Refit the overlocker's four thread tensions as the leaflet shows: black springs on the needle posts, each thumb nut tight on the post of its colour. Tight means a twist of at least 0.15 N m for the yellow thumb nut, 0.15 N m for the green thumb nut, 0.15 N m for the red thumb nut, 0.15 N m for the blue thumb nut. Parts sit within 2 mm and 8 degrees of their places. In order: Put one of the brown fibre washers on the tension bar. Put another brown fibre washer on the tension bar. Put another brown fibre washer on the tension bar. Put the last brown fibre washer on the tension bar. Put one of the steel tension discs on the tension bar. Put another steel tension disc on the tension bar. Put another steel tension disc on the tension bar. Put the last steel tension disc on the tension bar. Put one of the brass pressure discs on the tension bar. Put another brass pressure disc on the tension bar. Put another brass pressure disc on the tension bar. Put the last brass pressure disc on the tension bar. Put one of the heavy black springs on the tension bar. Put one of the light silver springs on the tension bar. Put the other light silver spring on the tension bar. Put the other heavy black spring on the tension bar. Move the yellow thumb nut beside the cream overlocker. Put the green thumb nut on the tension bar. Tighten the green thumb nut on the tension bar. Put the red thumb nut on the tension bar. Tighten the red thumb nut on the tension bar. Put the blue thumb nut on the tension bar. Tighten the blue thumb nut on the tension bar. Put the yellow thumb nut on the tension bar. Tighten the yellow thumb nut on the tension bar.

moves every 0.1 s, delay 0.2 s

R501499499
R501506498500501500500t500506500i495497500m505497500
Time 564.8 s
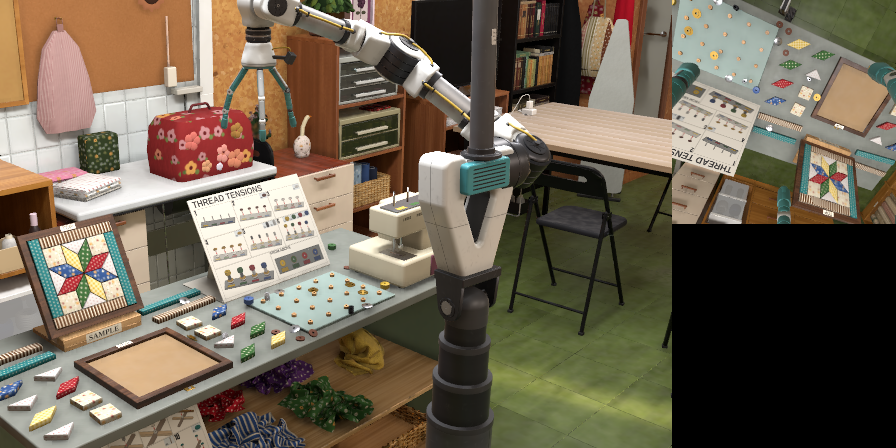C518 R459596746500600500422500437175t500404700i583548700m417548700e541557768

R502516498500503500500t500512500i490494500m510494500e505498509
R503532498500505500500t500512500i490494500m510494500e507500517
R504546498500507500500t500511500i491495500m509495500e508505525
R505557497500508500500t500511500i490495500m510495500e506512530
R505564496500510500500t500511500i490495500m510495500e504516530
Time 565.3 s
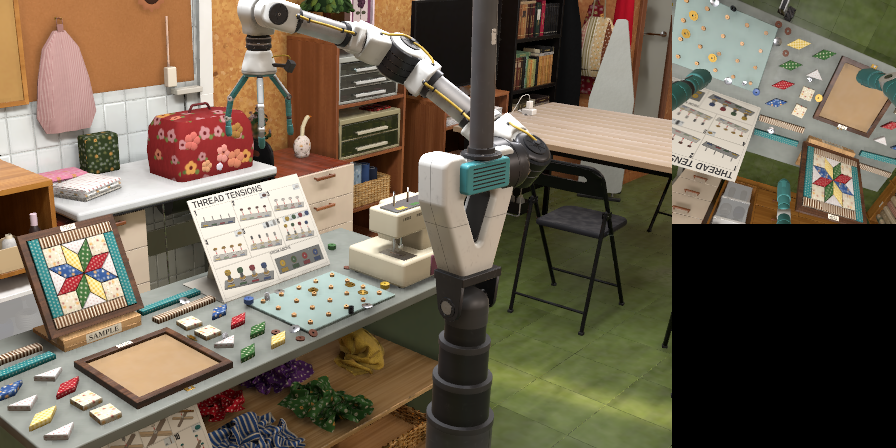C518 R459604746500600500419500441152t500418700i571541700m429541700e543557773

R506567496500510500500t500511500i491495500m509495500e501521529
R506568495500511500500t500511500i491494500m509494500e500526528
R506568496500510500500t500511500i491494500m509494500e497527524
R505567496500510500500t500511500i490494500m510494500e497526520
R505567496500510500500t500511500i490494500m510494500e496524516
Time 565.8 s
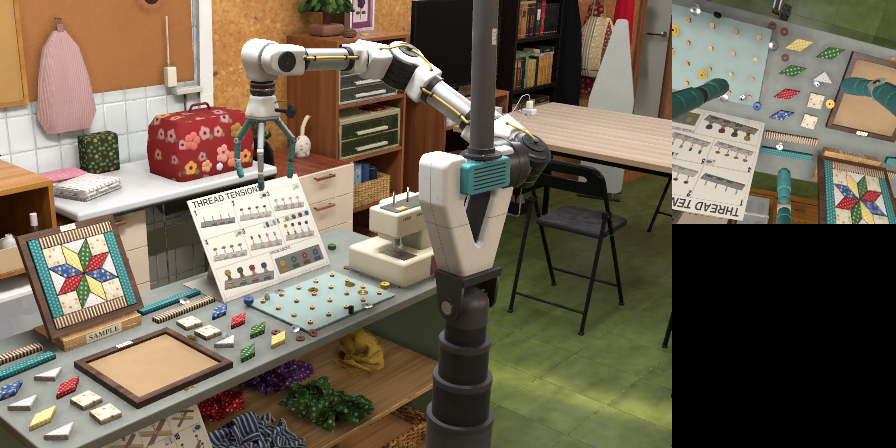C518 R461629745500600501412500452120t500435700i558533700m442533700e544563782

R506567496499511500500t500511500i490494500m510494500e495524514
R506567496500511500500t500511500i490494500m510494500e495524512
R505568496500510501500t500512500i490494500m510494500e494525510
R505568495500510501500t500512500i490494500m510494500e492526507
R505568495500510501500t500512500i489494500m511494500e491527505
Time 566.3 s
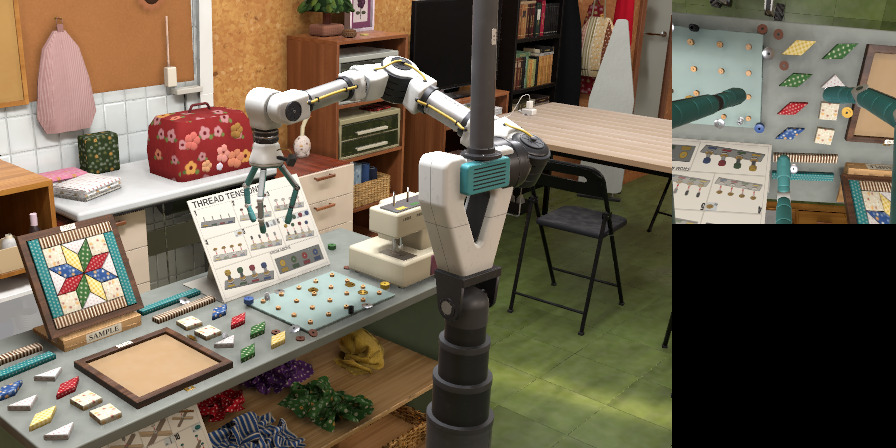C518 R463660744500600500406501467080t500455700i541523700m459523700e542575789

R505567496500510500500t500512500i489494500m511494500e491529504
R505567496500510500500t500513500i489494500m511494500e490530502
R505567496500510500500t500511500i489494500m511494500e490530500
R505567496500510501500t500506498i492495498m508495498e489532499
R505561496500509501500t500518494i478487492m522487492e489529497
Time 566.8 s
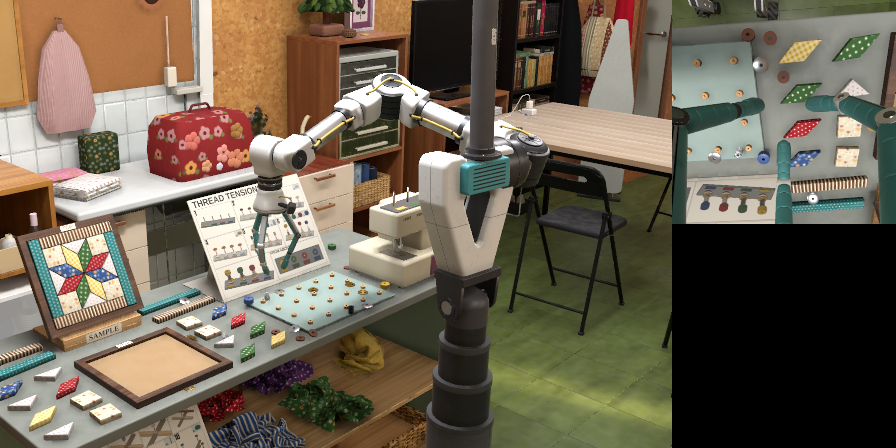C518 R465685743500600500402500479044t500473700i526515700m474515700e538584790

R504552497500508501500t500502499i497498499m503498499
R504540497500506500500t500508499i490495498m510495498
R503529498500505500500t500491504i510506505m490506505
R502518498t500494502i507504503m493504503e499517503
R501509499e500514504
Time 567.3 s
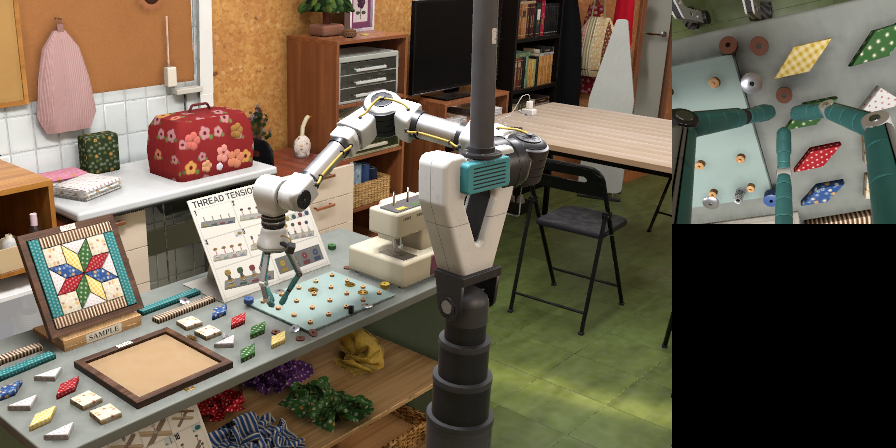C518 R466709742501600500400501492014t500485698i511506697m489506697e534596789

Re501509504
hold
hold
hold
hold
hold
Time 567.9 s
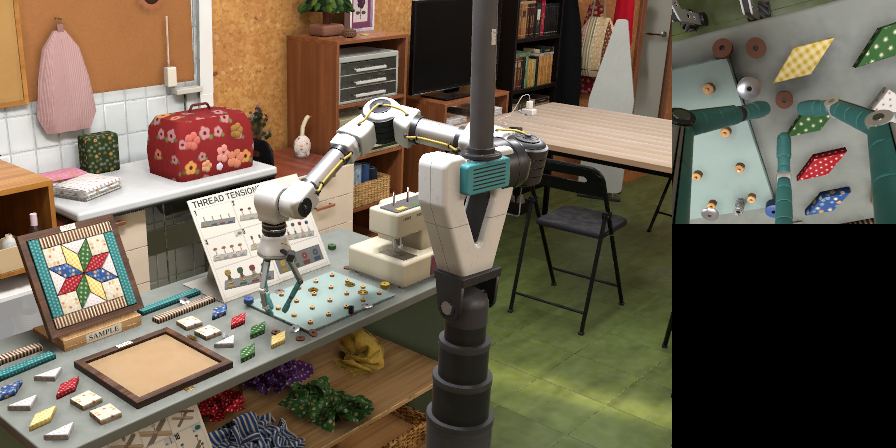C518 R466711742500600500400500493032t500478699i519511700m481511700e534599790

R501499498
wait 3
R500500499
R500507499
R500515499e500518503
R501524499e500530505
R500529499
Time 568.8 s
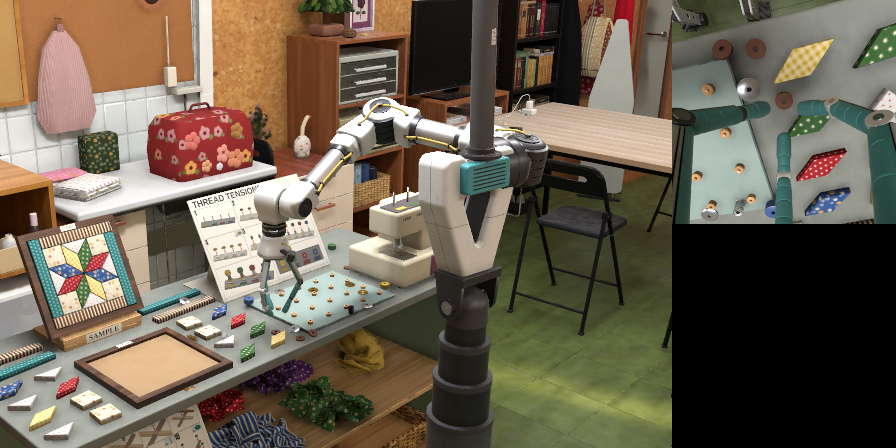C518 R467712741500600500400500493032t500478699i519511700m481511700e534601790

R500527499e500530502
R500522499e501526502
R501516498e502523503
R501511499e503520504
R500506499e502512502
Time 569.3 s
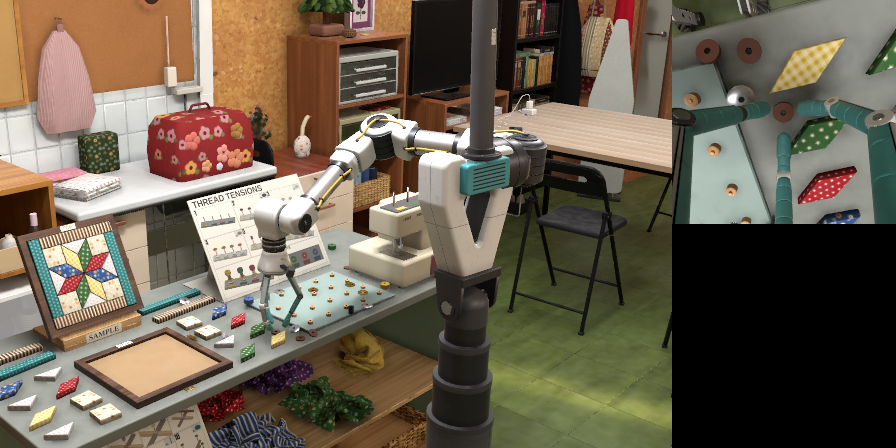C518 R467722741501600500400501493032t500478699i519511700m481511700e534611791

hold
hold
hold
hold
Rt500505500i495497500m505497500
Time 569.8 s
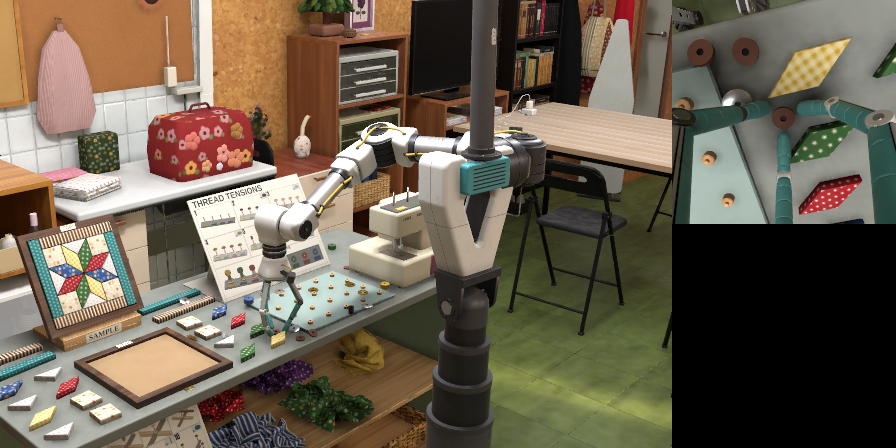C518 R467725741500600500400500493032t500478699i519511700m481511700e534616791

hold
Rt500505500i495497500m505497500
Rt500505500i495497500m505497500
Rt500505500i495497500m505497500
Rt500500501i495497500m501500500
Rt500503499i495497498m505497498
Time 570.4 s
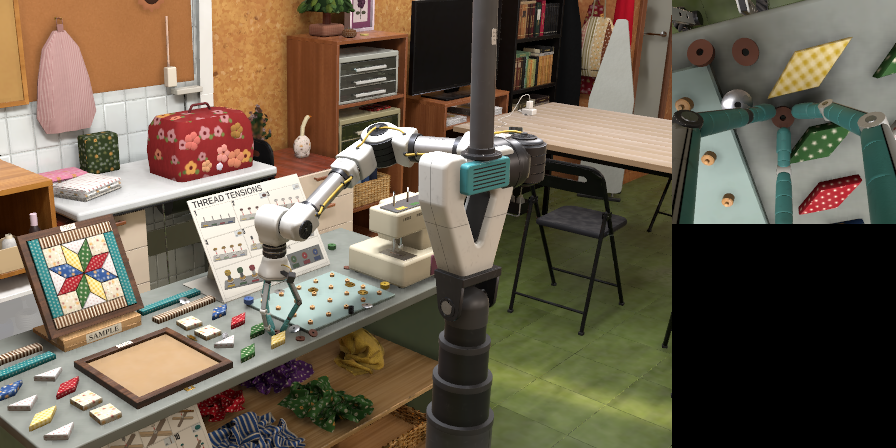C518 R467725741500600500400500493018t500484700i513508700m487508700e534616791

Rt500507497i491495496m510494496
hold
Rt500507498i491495497m509495497
Rt500507498i491495497m510494497
Rt500508498i490494496m511494496
Rt500510497i488493495m512493495
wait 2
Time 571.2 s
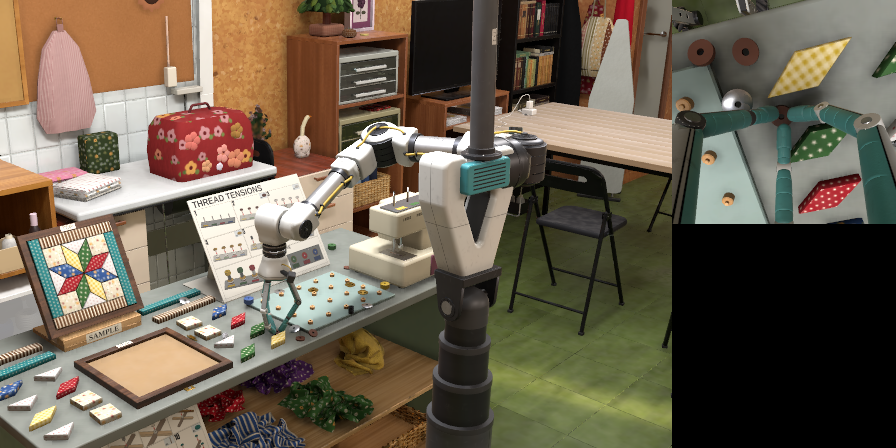C518 R466725741500600500400500493011t500487699i509505699m490506699e534616791

R501497500
R501492500
R501483500
R503474503
R512466513500499500500
R522461524500498500500
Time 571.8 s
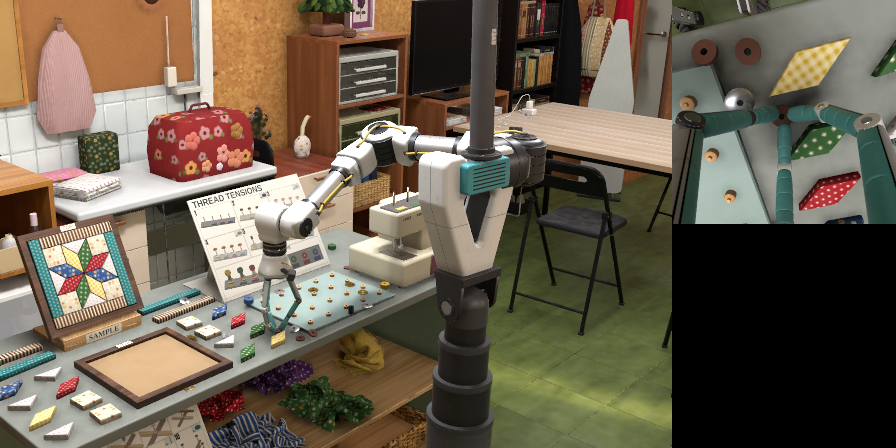C518 R467722741500600500400500493011t500487699i509505699m491506699e535613793

R532459536500497500500e533466539
R538459542500497500500
R541460545500497500500
R542461546500497499500
R541461546500497499500
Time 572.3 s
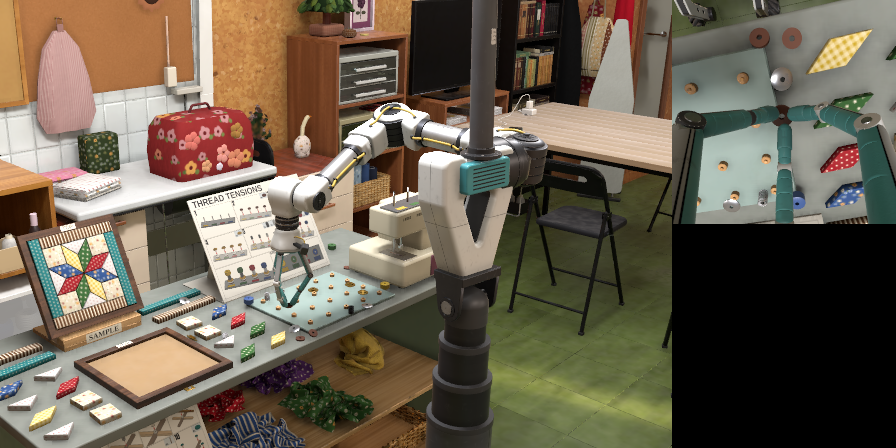C518 R475708751499600500400499490011t500487699i510505699m491506699e544603804

R541460546500497499500e554473534
R541461546500497499500e555473530
R541460546500497499500e556474526
R541461546500497499500e559478524
R541461546500496499500e560482521
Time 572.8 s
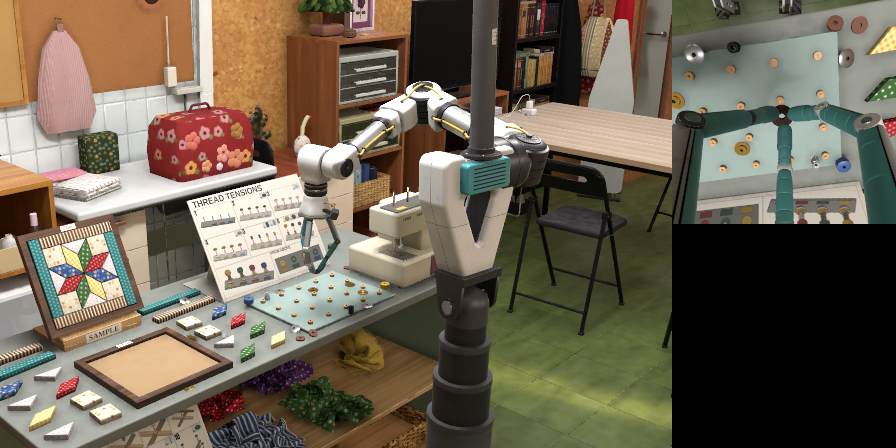C518 R492692771499600500401499486011t500487699i510505699m491506699e566591820

R541461545e560483517
R541461545500496499500e561485514
R540460545501497499500e560485510
R540461546501497499500e561489508
R540461546501497499500e559492505
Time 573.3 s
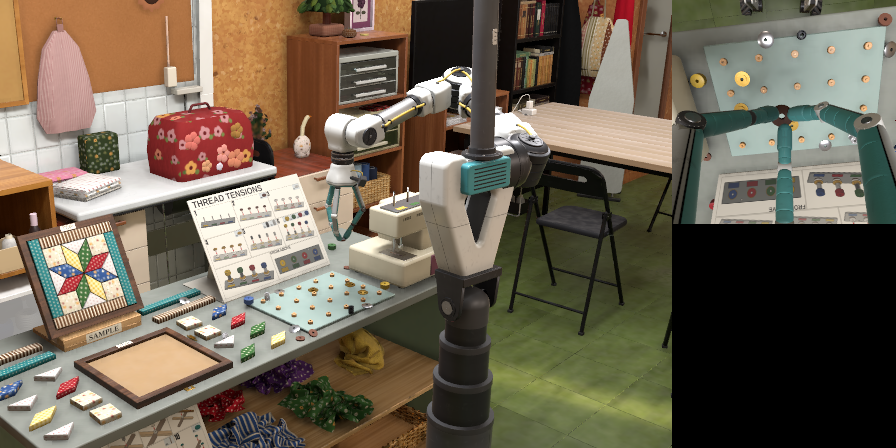C518 R509676790499600499402499481011t500487699i510505699m491506699e591583828

R541461545500497499500e559495503
R541461545500496499500e556496500
R541461545e553497498
R540461545501497499500e549498496
R538462544501497499500e544500495
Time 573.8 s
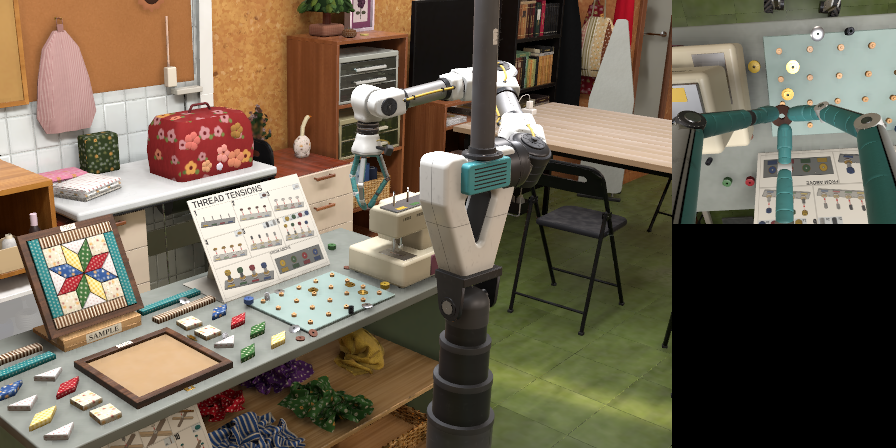C518 R528659812499600499403499476011t500487699i510505699m491506699e620579830

R533467538501497499500e536501495
R527474530e529503496
R519485520500498499500e519502497
R512494512e512504499
R506499506
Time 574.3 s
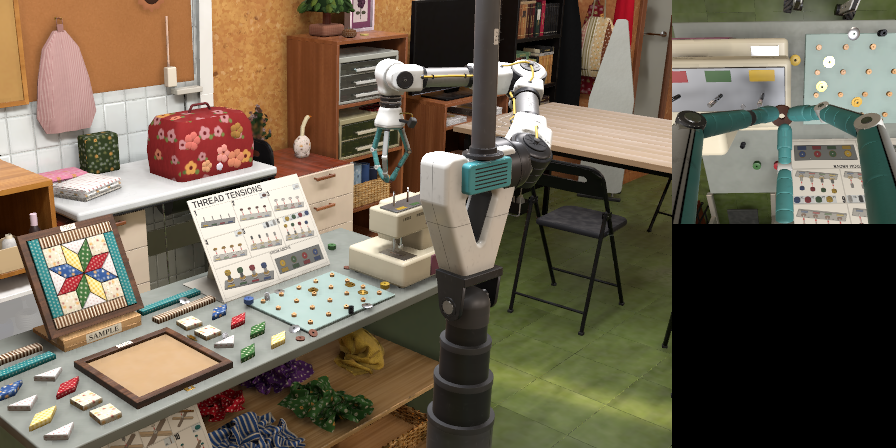C518 R541647828499600500404499473011t500487699i510505699m491506699e633579829

hold
hold
hold
hold
hold
hold
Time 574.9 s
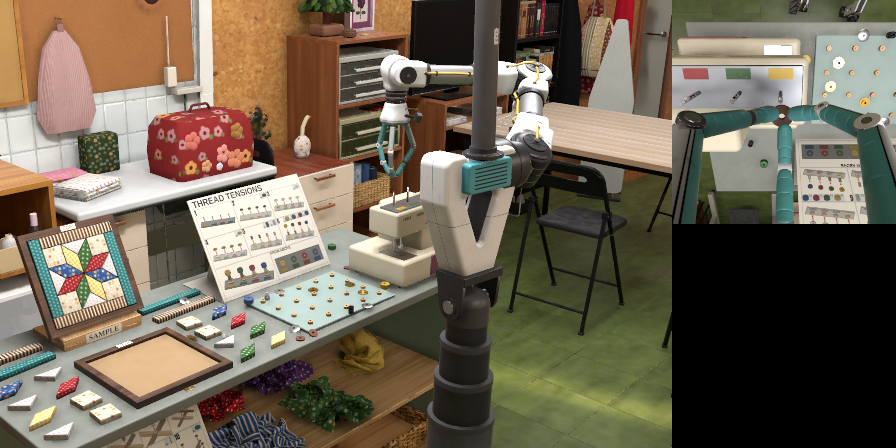C518 R545645831500600500404500472011t500487699i510505699m491506699e636579828

R499499498
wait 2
R500505498
R501511498
R501518498
R501520499
R501518498
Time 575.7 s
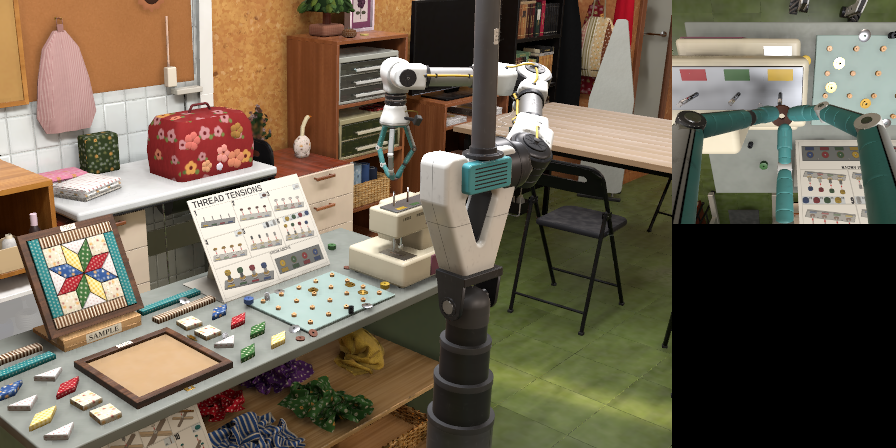C518 R545648831500600500404500472011t500487699i510505699m491506699e636580828

R501514499
R501510498
R500507498
R500506498
R500505499
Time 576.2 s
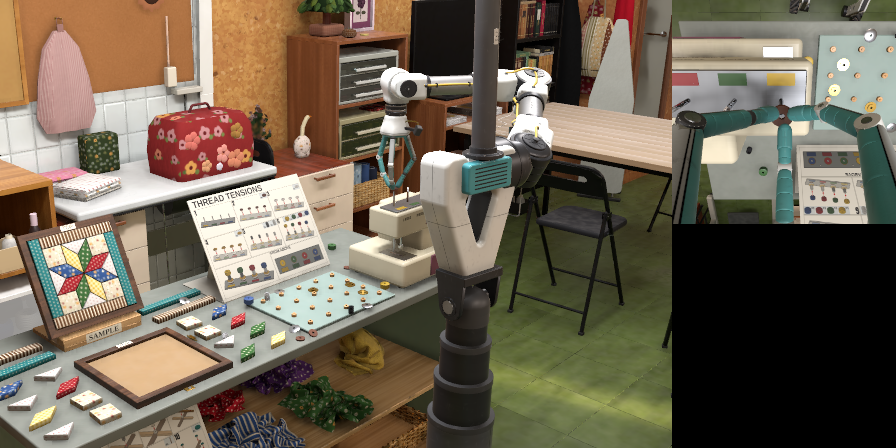C518 R545654831500600500404500472011t500487699i510505699m491506699e636583829

R500506499
R500506499
R500509499
R500511499500500500500
R500512499
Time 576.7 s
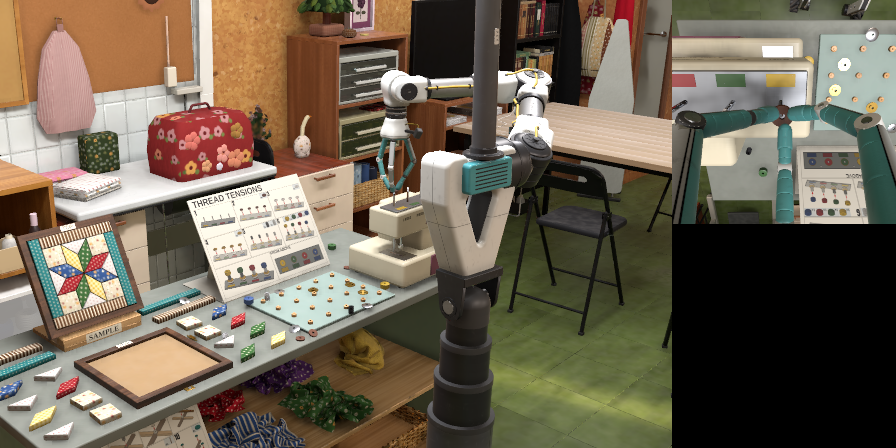C518 R545656831500600500404500472011t500488698i510505699m491507699e636584830

R500514499
hold
hold
hold
R500509499e502502500
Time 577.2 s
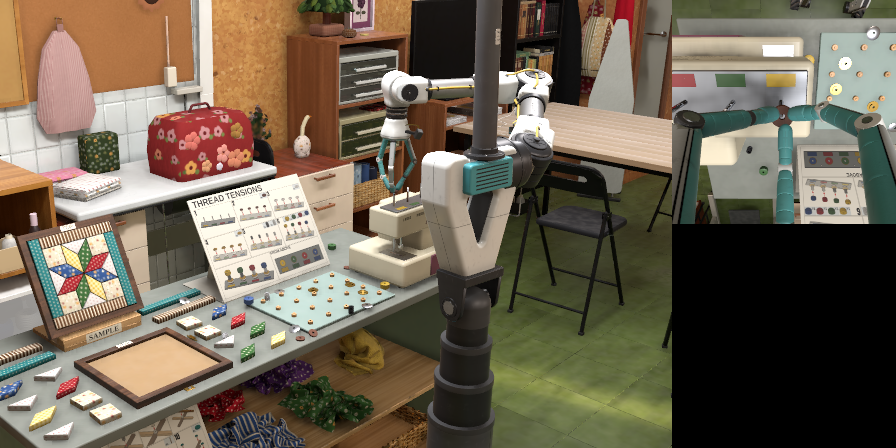C518 R545656831499600501404500472011t500488698i510505699m491507698e636585830

R500503499e503499499
R500497499
R500490499
R500486498
R500484498
R500488497
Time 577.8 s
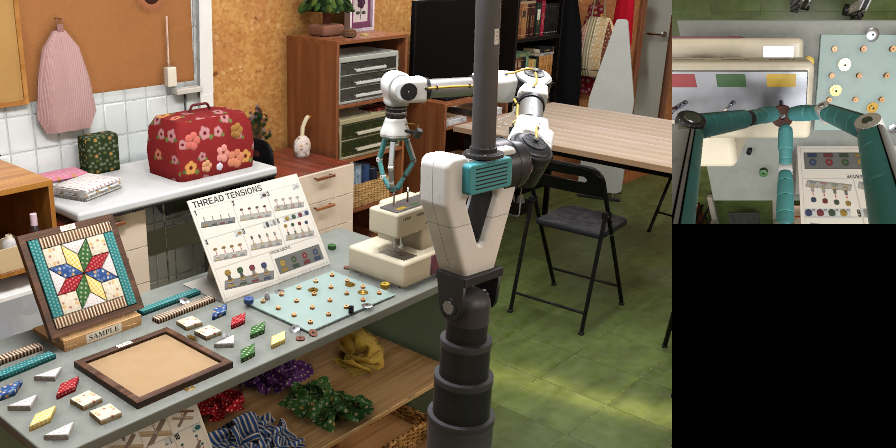C518 R545655831500600500404500472011t500488698i510505699m491507698e636583829

hold
hold
hold
hold
R500502498
